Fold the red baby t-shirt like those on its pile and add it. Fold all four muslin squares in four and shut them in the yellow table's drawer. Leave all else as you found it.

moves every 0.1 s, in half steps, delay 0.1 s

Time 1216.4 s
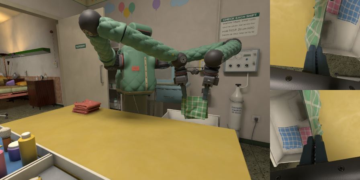C509 R574543447519598501452510413004e447442432 L596543434493598517552489585001e682461517

R544500533506498494500 L544500533504502492500
R544502535506498492500 L544500535506502492500
R540502538506498492500e540524496 L540500538506500494500e510502522
R536502542506498494500e540520498 L536500542506500494500
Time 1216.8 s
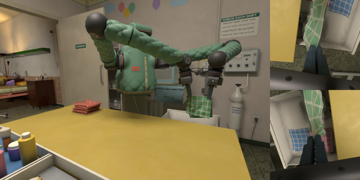C509 R585544453524597505453516413004e455446431 L606544440498598521552484584001e686462524

R533498546506498494500e534526496 L533498546508502494500
R529500552508498494500e530532494 L531500550508502494500
R527500552508498494500 L529500550508502494500
R527498550508498494500 L527498552510500494500
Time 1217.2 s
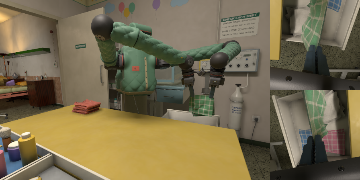C509 R592545462528596510455522413004e461448431 L614545449501597525552478583001e690462532

R527498552508498494500 L527496552510500494500
R527500552510498494500 L527498550510502494500
R527498552510498494500 L527498550510502494500
R527498552510498494500e530530498 L527498552510502494500
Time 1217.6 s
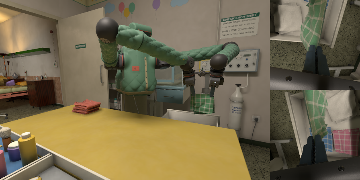C509 R598545473531594516457529414004e467452430 L620545460505595531551470581001e693463539

R527498554510498494500e534528500 L527498552510502494500
R527500552510498494500 L527498552510502494500
R527500552510498494500 L527498552510500494500e508504526
R525500552510498494500 L527500552510500494500
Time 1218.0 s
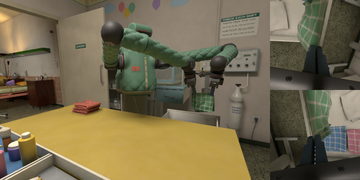C509 R604546483535591523460536416004e473456430 L626545470509592538551463578001e696465547

R525498552510498494500 L527498552510502494500
R527500552508498496500 L527500552510502494500
R527502554508498496500e538530504 L527500552510502494500
R527502554508498494500e536534504 L529502552510500494500
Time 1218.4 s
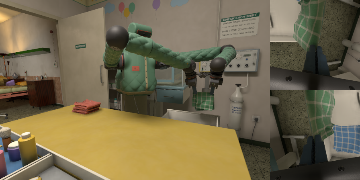C509 R610546493537588529462543418004e479461430 L632546481513589544550456574001e698466555

R527502552508498494500e534532504 L527500550508500494500
R527502550508498494500 L527502550508502494500
R525504550508498496500 L527504550508502494500
R525506550508498496500 L527506550510502494500
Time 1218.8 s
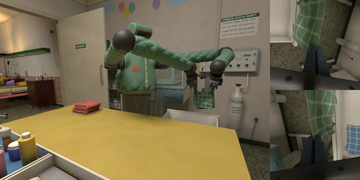C509 R617547504540585535465549420004e486464432 L639547491517585549549449571001e700469564

R527510550510498494500 L525508550510502496500
R525516550510498494500 L525514548508502496500e504514532
R521524544508498494500e532548508 L523522544508500494500e502512520
R516534538506498496500e530548508 L518534536508500494500e502510508
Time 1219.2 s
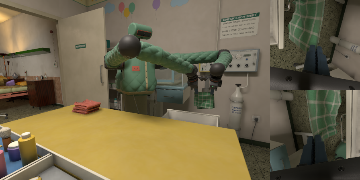C509 R623550514542581541468556423004e493472433 L645549501520582554548444567001e702473573

R512542526506498496500e524554506 L512544526508502496500
R504550512508498496500 L504550512506502496500
R496552500506498496500 L498550500506502496500
R488550488504500496500 L490548488504500496500
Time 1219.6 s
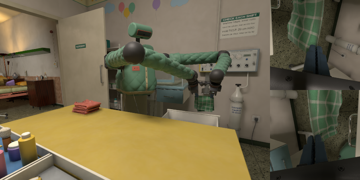C509 R626559520544577546471560426004e497480434 L648559507523578558546438564001e702475573

R484544480504500498500 L484542480502500496500
R478534468e468548490 L478534468
R474522460e466534490 L474522460500500500500
R471516456e462532490 L471518454e483490422
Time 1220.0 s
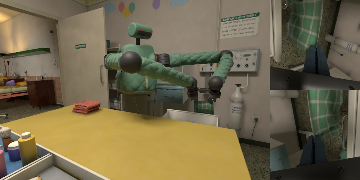C509 R623569515545575548472563428004e492491432 L645568502525576560545436562001e700476562

R471518456e460534490 L471516456
R471518454e458532490 L471516454
R471520456e462530492 L471518456
R472524458e462538494 L472524458
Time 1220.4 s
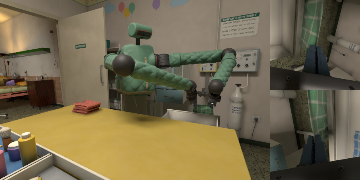C509 R618573506545575548472563428004e483494430 L640573493525576561545436562001e697474547

R474528462e466540496 L476528462
R478536468498500500500e472540498 L480538468
R482542474e484540502 L482542472498500500500
R484548478498500500500e490542504 L484546478496500502500
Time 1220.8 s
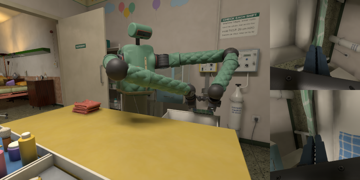C509 R612580497545575548472563427004e475499429 L635579484525576561545436562001e693475535

R486548476496500502500 L486548476
R486546476492502504500 L484548478492500504500
R484548476490504506500 L484546476488500506500
R482544476486504508500 L484544476484498508500e498540492
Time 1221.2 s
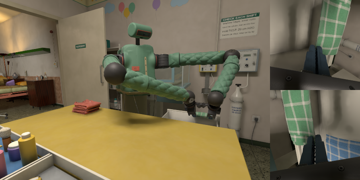C509 R610591492544577545471560426004e473504429 L632590479523578559546438564001e690480527

R482544474482504510500e526478502 L482544474482498510500e500550504
R482536472478504512500 L482538472478496512500e502544508
R480530470476504514500 L482530470476496512500
R478526468476506514500 L478526468474496514500
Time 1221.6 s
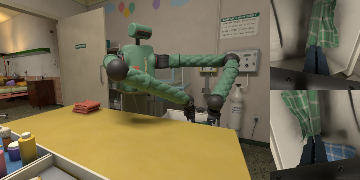C509 R606600486540585535465549420004e478498429 L628599473516586549549450571001e690487529

R476520464476506514500 L476520466476498514500
R478510466478504512500 L478510466478498512500
R480508472480504510500 L480508470482498510500
R486504480486504506500 L486504478486498508500
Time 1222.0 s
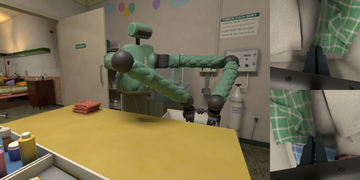C509 R602605479532593519458532415004e483488430 L624604466507594534552467579001e691490531

R490500486490502504500 L490500486490498506500
hold
R496496500498500502500 L496496500
hold
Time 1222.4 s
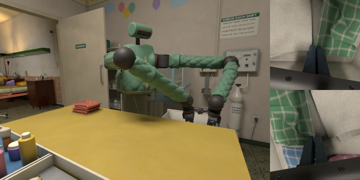C509 R600606475529595511455524414004e485485430 L622605463502596527552476582001e692491532

hold
hold
R494498496500502500510 L496496496498500500512
R492496492498502502524 L492496492496498502526
R490494490 L490496490494498502500
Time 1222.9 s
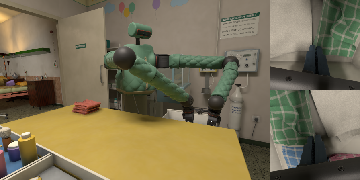C509 R600606475528595511455523414004e485485430 L622605462502596527552476582001e692491532

R492494492496500502500 L490496490494500502500
R492496494 L492496494
L496496496498500500500
R494494496496502502500 L496494496496498502500
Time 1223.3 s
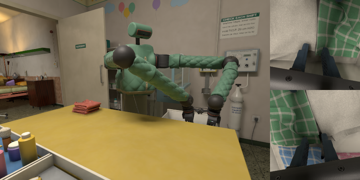C509 R598605473527596509454521414028e485483430 L620605460501597524552480583027e692492532

R492488492494502504500e514484504 L492486492494498504500e498508498
R490472486490502506503 L488472488490498506503e502496504
R488456482488502506500 L486456482488498506500e504484506
R488444486488502506500 L490444486488500506500
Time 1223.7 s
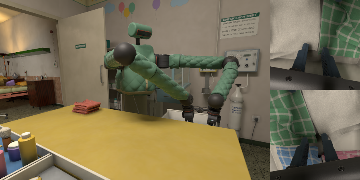C509 R597603471524597505453516413028e486478430 L619603458498598520551484584027e692491534

R492442494492502506500 L492442494490500504500
R496442498492502504500 L496442498492498504500
R496444500492502504500e510460508 L496442498492498504500
R498464500 L498464500
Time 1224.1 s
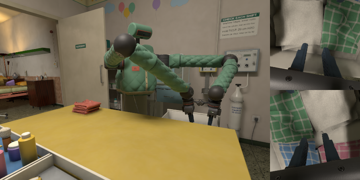C509 R596592469520598497451508413031e486468431 L618591456494599512551493586030e695487539

hold
R498498500
hold
hold
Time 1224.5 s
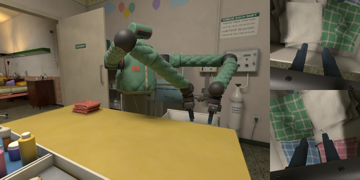C509 R596587468519598495450506413031e487464432 L618587456493599510551495586030e695486541

hold
R498496504
L498494502
R498496502 L498496502
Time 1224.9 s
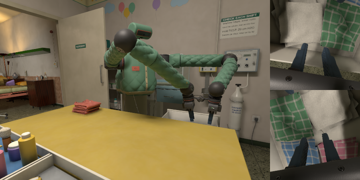C509 R596587468519598495450506413031e487463432 L618587456493599510551495586030e695486541

hold
hold
hold
R488486508 L502498508500500498492
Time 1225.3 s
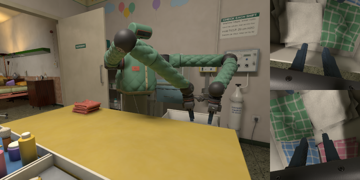C509 R596587468519598495450506413031e487463432 L618587456493599510551495586030e695486541

R476474514498500502505 L506500514500500496478
R462460520 L510504520500502492500
R454450525498500502509e474462500 L514508524500502490492
R446444525e466458500 L516510526500500490500
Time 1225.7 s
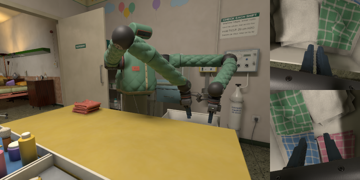C509 R590582471518598495450505413040e484459432 L620588459497599510551493586000e696486543

R446444525500500504504e470462502 L514512526500500492500
R444446523500500504500e462460500 L514512524502500492500
R444448519500500504504 L512514524502500492500
R440450513500500504500 L512516522502500494500
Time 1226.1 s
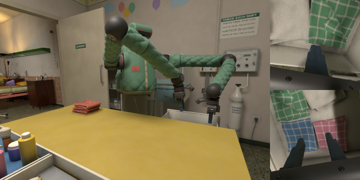C509 R579570476517598494450503413048e477449433 L623591464503599511551489586000e697486546

R438450505500500504504 L510516520502500496500
R436452499500502506500 L510518520502500496500
R436454495500502506504e446464505 L508518520502502494500e498504496
R434454493500500506500 L508518520e498504494
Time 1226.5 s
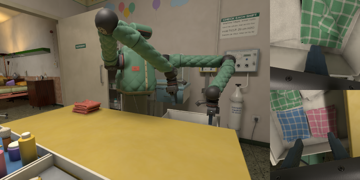C509 R567561477513599494450501414056e465440433 L626596468506599512550487585000e697488547

R434456491500500504503 L506514516500500496500
R432460491500500504500 L506516516
R432462489502500504504e430478507 L504514512500500498500
R430462489502500506500 L504514510500500498500
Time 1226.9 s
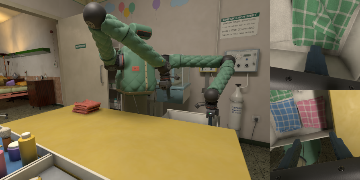C509 R553552474511599494450500414063e450432435 L627600471508599513550485585000e698488548

R428464491502500506504 L502512508
R428468491 L502512508500500498500
R428468489502500504504e422490515 L502510508
R428470489502500506500e424488517 L500510508
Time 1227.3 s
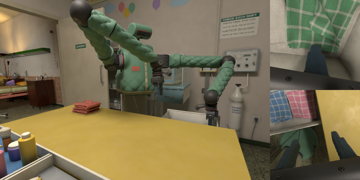C509 R539545472508600495450500414071e433427438 L628603472509599513550484585000e698489549

R428470487502500506503e424492519 L502510508498500498500
R428472487502500504500e422498521 L502510506
R426472485504500504503e418500523 L500508506
R426476485504500506500e422504523 L498508506
